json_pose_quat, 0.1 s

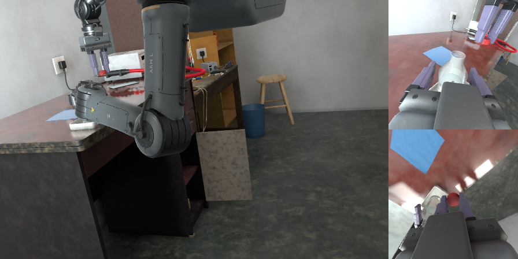R 558 -73 724, 1 0 -100, -41 -91 0, 29. L 540 43 658, 75 -64 -18, -65 -76 0, 82. Base. Camera -370 912 868, 49 -82 -30, -87 -47 -15
{"right": {"position": [0.558, -0.073, 0.724], "rotation": [0.001, -0.978, 0.209, -0.003], "gripper": 0.029}, "left": {"position": [0.540, 0.043, 0.658], "rotation": [0.221, 0.721, -0.266, 0.600], "gripper": 0.082}, "base": [0.000, 0.000, 0.000]}

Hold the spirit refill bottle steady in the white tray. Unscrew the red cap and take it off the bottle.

{"right": {"position": [0.560, -0.083, 0.677], "rotation": [0.000, -0.965, 0.261, -0.002], "gripper": 0.000}, "left": {"position": [0.522, 0.059, 0.662]}}
